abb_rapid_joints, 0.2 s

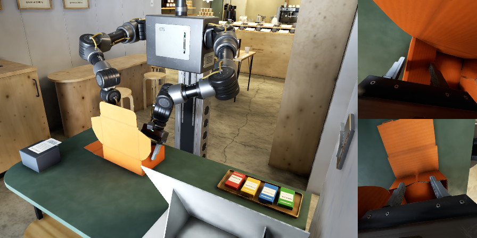R joints 84 4 -114 78 -64 -1 75, 522 -59 81, 0 1 -100, -100 0 0, 65. L joints 70 29 -101 102 -55 -43 -27, 539 154 70, 44 -10 -89, -1 -99 11, 64. Torso joints 795. Base. Camera 1262 775 672, -77 -49 -42, -55 84 2
T_ROB_R: MoveAbsJ [83.5,4.0,-114.0,78.2,-64.4,-1.0,75.0], vmax, fine, tool0;
T_ROB_R: g_MoveTo 64.7;
T_ROB_L: MoveAbsJ [70.1,29.0,-100.8,102.3,-54.6,-43.1,-27.3], vmax, fine, tool0;
T_ROB_L: g_MoveTo 64.4;
Set_torso [794.7];
Set_base [0.0,0.0,0.0];

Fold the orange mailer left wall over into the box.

T_ROB_R: MoveAbsJ [82.4,3.2,-114.8,76.8,-63.8,-1.5,74.6], vmax, fine, tool0;
T_ROB_R: g_MoveTo 64.0;
T_ROB_L: MoveAbsJ [69.7,26.5,-103.4,97.6,-56.8,-44.1,-27.9], vmax, fine, tool0;
Set_torso [793.8];
Set_base [0.1,0.0,0.0];
